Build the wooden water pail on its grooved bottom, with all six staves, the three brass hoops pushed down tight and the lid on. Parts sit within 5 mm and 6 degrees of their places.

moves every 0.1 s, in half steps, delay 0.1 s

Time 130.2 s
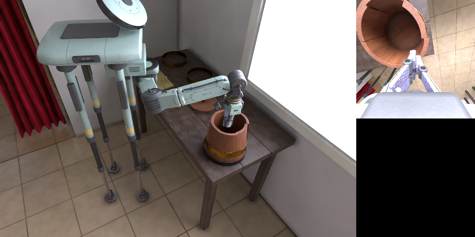C542 R564703467500600501523501403000e478670470

R500530480
R501522496
hold
hold
hold
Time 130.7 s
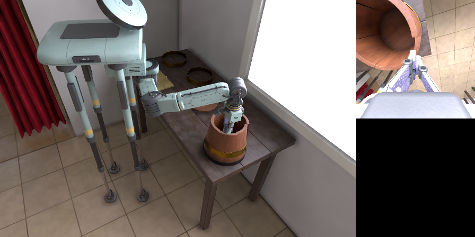C542 R564708463500600500523500403000e478673469

R500502500
R500508500
R500512500
R500512502
R500512502
R500512500
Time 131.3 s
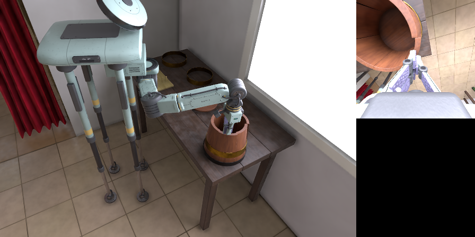C542 R564709463500600500523500403000e477674469

R500512500
R500512500
R500512500
R500516500500500502500
R500522500e498502500
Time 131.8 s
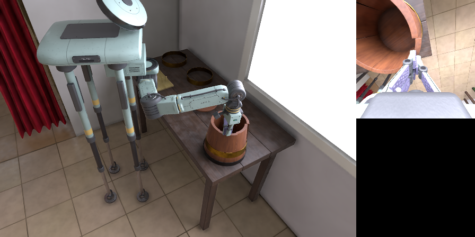C542 R564711463501600500523500403000e477676468

R500526500
R498530500
R498536500
hold
R500502498500500502500
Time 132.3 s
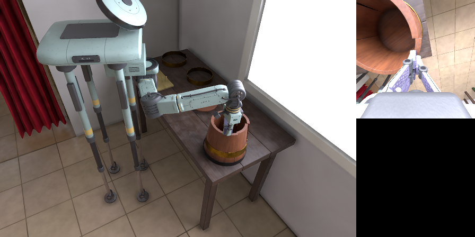C542 R564712464501600500523500403000e477675468

R499502496
hold
hold
R500504500
hold
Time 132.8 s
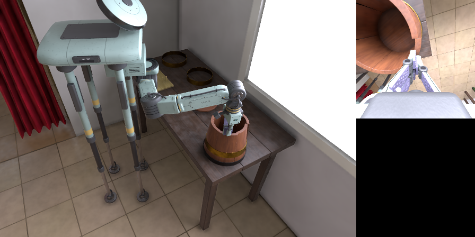C542 R564711463501600500523500403000e477675468

R498498500
R496480499500500502500
R498460500
R500450500500500502500e512470512
R500456500e508470512
R500472500e505482507
